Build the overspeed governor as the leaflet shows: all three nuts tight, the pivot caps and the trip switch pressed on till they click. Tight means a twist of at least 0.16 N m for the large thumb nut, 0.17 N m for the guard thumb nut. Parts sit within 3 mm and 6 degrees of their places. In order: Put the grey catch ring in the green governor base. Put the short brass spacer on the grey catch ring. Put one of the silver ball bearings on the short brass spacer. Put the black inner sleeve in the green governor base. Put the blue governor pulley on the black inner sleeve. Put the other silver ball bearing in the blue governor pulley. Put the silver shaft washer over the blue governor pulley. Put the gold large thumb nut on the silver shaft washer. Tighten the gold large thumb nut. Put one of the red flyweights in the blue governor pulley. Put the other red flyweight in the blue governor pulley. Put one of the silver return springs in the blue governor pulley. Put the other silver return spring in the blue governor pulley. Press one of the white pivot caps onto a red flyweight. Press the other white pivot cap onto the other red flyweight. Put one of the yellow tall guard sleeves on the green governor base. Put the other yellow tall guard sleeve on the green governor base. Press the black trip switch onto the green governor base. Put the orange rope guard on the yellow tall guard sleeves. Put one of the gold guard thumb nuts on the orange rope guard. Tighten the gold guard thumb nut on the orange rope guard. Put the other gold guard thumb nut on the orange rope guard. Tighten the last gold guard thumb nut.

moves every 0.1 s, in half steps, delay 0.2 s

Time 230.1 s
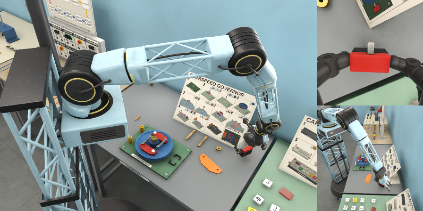C541 R610769477490597523590499543053t500460666i530595676m500537665r470594676e565604435

R389486468499486502500
R387490478499484502500
R385492488499482502500
R383496496499480502500
R382498500499480502500
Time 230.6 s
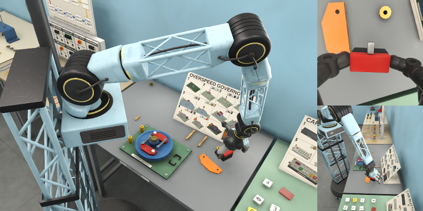C541 R582765468487597521585500552053t500460666i530595677m500537665r470594676e562590427

R382498500499480502500
R382498500499480502500
R382500500501478503500
R383502502501478503500
R385504501499480502500
